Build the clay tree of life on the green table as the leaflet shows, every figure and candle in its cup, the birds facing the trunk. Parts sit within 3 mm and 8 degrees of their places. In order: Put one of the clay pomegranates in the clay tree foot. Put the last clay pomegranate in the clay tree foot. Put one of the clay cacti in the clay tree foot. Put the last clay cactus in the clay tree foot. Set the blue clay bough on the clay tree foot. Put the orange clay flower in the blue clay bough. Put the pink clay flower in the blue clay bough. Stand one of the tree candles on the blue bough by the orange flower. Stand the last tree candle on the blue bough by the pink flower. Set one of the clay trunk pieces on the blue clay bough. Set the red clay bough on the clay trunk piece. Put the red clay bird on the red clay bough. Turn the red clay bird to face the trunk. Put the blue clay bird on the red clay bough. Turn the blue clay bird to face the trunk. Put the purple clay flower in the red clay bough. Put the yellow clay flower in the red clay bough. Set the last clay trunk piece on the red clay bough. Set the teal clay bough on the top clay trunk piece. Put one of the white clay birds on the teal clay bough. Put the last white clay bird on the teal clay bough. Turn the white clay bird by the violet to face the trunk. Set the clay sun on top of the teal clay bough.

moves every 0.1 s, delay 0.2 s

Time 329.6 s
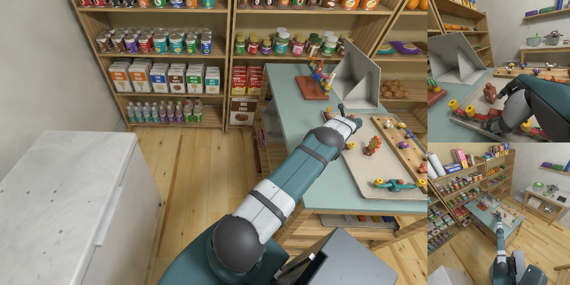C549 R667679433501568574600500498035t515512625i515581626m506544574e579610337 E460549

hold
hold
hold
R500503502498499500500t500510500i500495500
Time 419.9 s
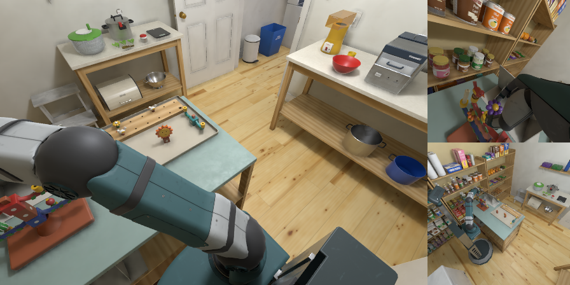C549 R339628300490597477412502547022t516520624i515570625m507544564e458563289 E460549

R499505502
R499505501
R500505500
R500504500
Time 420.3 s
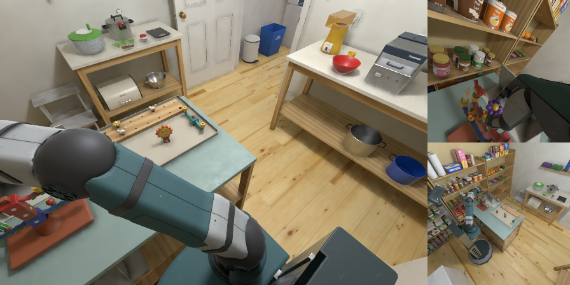C549 R338630300490597477411502546022t516520624i515570625m507544564e457564289 E460549

R500502500
hold
hold
hold
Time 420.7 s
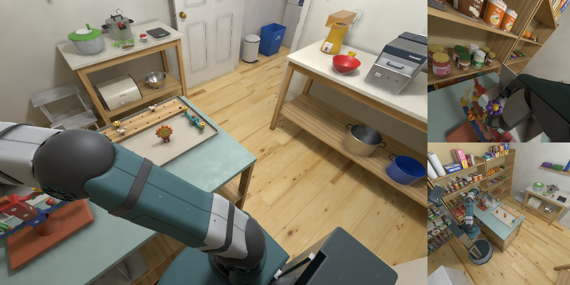C549 R338632300490597477411502546022t516520624i515570625m507544564e457564289 E460549

R500503500
R500506500
R501506500
R501504500
hold
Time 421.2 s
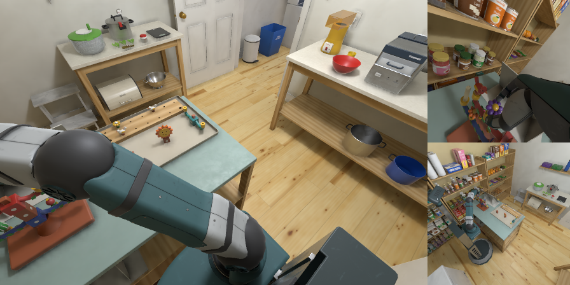C549 R338633300490597477411502546022t516520624i515570625m507544564e456564289 E460549

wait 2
Rt500504499i500497499
Rt500501500i500499500
Rt500498500i500502500
Rt500496500i500504500
Rt500491500i500510500m500500503
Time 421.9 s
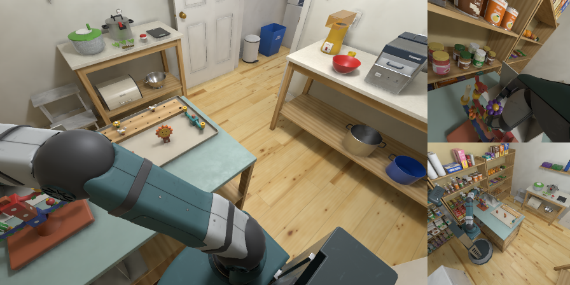C549 R338634300490597477411502546023t516519624i515571625m507544564e456564289 E460549

Ri500510500m500500506
Rt500495500i500507500m500499507
Rt500499500m500500506
Rm500500504
